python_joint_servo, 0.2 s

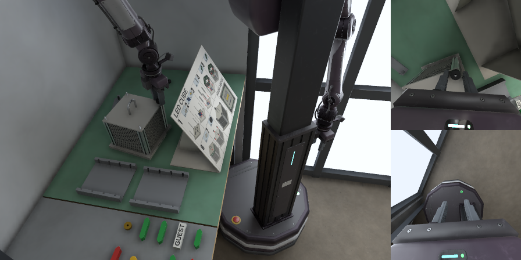R joints -2 15 -128 27 11 -15 -146, -40 -258 591, 0 0 -100, -100 0 0, 40. L joints 20 109 -83 130 -27 -18 31, 160 406 987, 0 -1 -100, -95 -32 0, 33. Torso joints 940. Base. Camera -733 555 1724, 66 -21 -72, -38 -92 -8
right.servo_j([-0.034, 0.267, -2.233, 0.464, 0.194, -0.268, -2.545])
right.gripper.move(0.040)
left.servo_j([0.343, 1.898, -1.452, 2.272, -0.475, -0.315, 0.534])
left.gripper.move(0.033)
torso.move(0.940)
base.move(0.000, 0.000, 0.000)

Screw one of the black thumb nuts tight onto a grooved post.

right.servo_j([-0.034, 0.266, -2.233, 0.463, 0.193, -0.267, -2.545])
left.servo_j([0.373, 1.891, -1.473, 2.273, -0.492, -0.331, 0.998])
